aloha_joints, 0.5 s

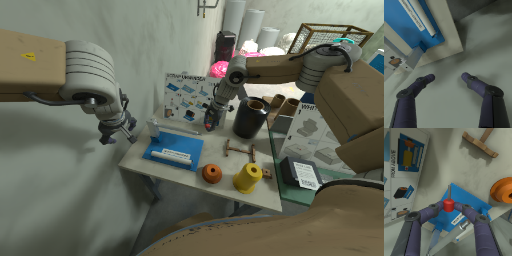R joints 99 37 -109 89 -61 2 -28, 485 -263 151, 21 16 -97, -97 17 -18, 14, tips 0 -14 145, 0 17 146. L joints 122 -5 -118 92 -71 7 125, 468 102 259, 42 17 -89, -50 86 -7, 53, tips 0 35 146, 0 -34 146. Torso joints 553. Base. Head -21 47. Camera 93 -31 622, 63 -24 -74, -36 -93 0
[2.138, -0.094, -2.066, 1.605, -1.235, 0.119, 2.184, 0.42, 0.000, 0.035, 0.146, 0.000, -0.034, 0.146, 1.726, 0.654, -1.904, 1.561, -1.071, 0.042, -0.493, 0.11, 0.000, -0.014, 0.145, 0.000, 0.017, 0.146, 0.553, 0.000, 0.000, 0.000, -0.365, 0.824]

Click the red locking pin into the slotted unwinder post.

[2.135, -0.094, -2.068, 1.605, -1.233, 0.116, 2.185, 0.42, 0.000, 0.036, 0.146, 0.000, -0.034, 0.146, 1.744, 0.825, -1.742, 1.750, -0.925, -0.041, -0.279, 0.00, 0.000, 0.009, 0.133, 0.000, -0.019, 0.125, 0.554, 0.000, 0.000, 0.000, -0.363, 0.824]
